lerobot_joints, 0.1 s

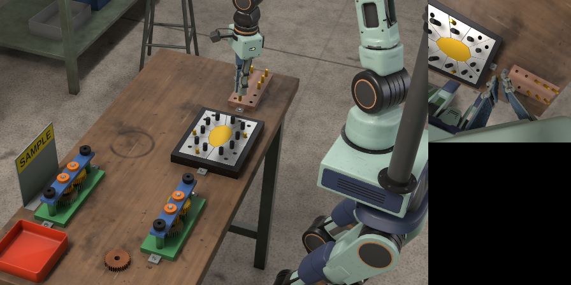R joints 28 16 23 121 -9 44 -50, 425 -50 95, 1 0 -100, 78 -63 1, 8. Torso joints 346. Base. Camera -248 1374 1126, 37 -70 -62, -87 -49 3
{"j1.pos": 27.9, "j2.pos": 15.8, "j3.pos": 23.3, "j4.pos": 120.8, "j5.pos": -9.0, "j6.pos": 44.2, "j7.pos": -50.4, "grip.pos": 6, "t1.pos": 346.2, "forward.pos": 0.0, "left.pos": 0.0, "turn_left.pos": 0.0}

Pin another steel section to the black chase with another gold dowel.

{"j1.pos": 24.0, "j2.pos": 12.5, "j3.pos": 25.0, "j4.pos": 125.6, "j5.pos": -8.0, "j6.pos": 42.5, "j7.pos": -44.9, "grip.pos": 0, "t1.pos": 346.2, "forward.pos": -0.2, "left.pos": 0.2, "turn_left.pos": 0.0}
